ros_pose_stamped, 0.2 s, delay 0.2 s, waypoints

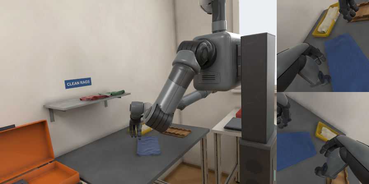R 459 -44 103, -2 0 -100, 98 -21 -2, 42, tips 17 18 123, 26 76 125, 6 76 124, -15 76 121. L 507 137 77, -6 3 -100, -85 52 7, 43, tips 17 -17 123, 26 -76 125, 6 -77 125, -15 -77 121. Base. Camera -295 928 502, 69 -71 -13, -72 -69 -8
right_pose: {position: {x: 0.4588, y: -0.0436, z: 0.1032}, orientation: {x: -0.778, y: -0.629, z: 0.010, w: 0.005}}
right_gripper: {position: 0.0420}
right_thumb: {thumb_x: 0.0171, thumb_y: 0.0177, thumb_z: 0.1234}
right_index: {index_x: 0.0262, index_y: 0.0759, index_z: 0.1247}
right_middle: {middle_x: 0.0056, middle_y: 0.0763, middle_z: 0.1244}
right_ring: {ring_x: -0.0152, ring_y: 0.0762, ring_z: 0.1211}
left_pose: {position: {x: 0.5065, y: 0.1373, z: 0.0771}, orientation: {x: 0.487, y: -0.873, z: -0.029, w: 0.018}}
left_gripper: {position: 0.0434}
left_thumb: {thumb_x: 0.0170, thumb_y: -0.0168, thumb_z: 0.1234}
left_index: {index_x: 0.0262, index_y: -0.0765, index_z: 0.1250}
left_middle: {middle_x: 0.0056, middle_y: -0.0769, middle_z: 0.1246}
left_ring: {ring_x: -0.0153, ring_y: -0.0769, ring_z: 0.1212}
base: {forward: 0.0000, left: 0.0000, turn_left: 0.000}

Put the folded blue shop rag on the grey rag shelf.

right_pose: {position: {x: 0.4306, y: -0.0426, z: 0.1018}, orientation: {x: -0.839, y: -0.544, z: 0.004, w: -0.002}}
right_gripper: {position: 0.0414}
right_thumb: {thumb_x: 0.0171, thumb_y: 0.0175, thumb_z: 0.1234}
right_index: {index_x: 0.0261, index_y: 0.0760, index_z: 0.1247}
right_middle: {middle_x: 0.0056, middle_y: 0.0764, middle_z: 0.1244}
right_ring: {ring_x: -0.0153, ring_y: 0.0759, ring_z: 0.1210}
left_pose: {position: {x: 0.5164, y: 0.1178, z: 0.0635}, orientation: {x: 0.378, y: -0.926, z: -0.001, w: 0.003}}
left_thumb: {thumb_x: 0.0172, thumb_y: -0.0170, thumb_z: 0.1234}
left_middle: {middle_x: 0.0056, middle_y: -0.0770, middle_z: 0.1246}
left_ring: {ring_x: -0.0153, ring_y: -0.0760, ring_z: 0.1211}
base: {forward: 0.0000, left: 0.0000, turn_left: -0.001}
